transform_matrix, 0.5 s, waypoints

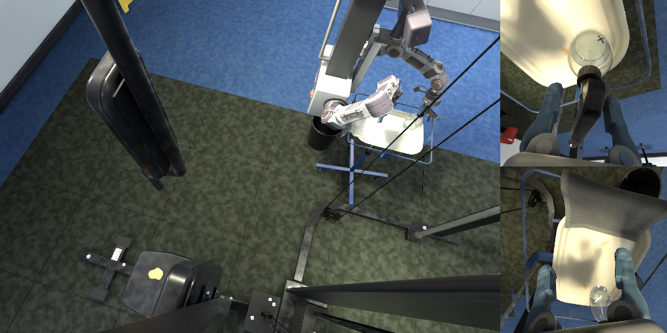R 265 -75 316, 0 0 -100, -47 88 0, 72. L 521 45 292, 17 -17 -97, 70 71 0, 50. Base. Camera -171 -1065 1526, -8 39 -92, 96 27 3
right matrix: -0.884 -0.468 0.000 0.265 -0.468 0.884 0.002 -0.075 -0.001 0.002 -1.000 0.316; gripper: 0.072
left matrix: -0.689 0.705 0.168 0.521 0.685 0.709 -0.166 0.045 -0.236 0.000 -0.972 0.292; gripper: 0.050
base: 0.000 0.000 0.000

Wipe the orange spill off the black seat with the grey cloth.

right matrix: -0.840 -0.542 -0.018 0.260 -0.542 0.840 -0.013 -0.083 0.023 -0.001 -1.000 0.290; gripper: 0.040
left matrix: -0.696 0.704 0.143 0.465 0.691 0.710 -0.137 0.053 -0.198 0.004 -0.980 0.351
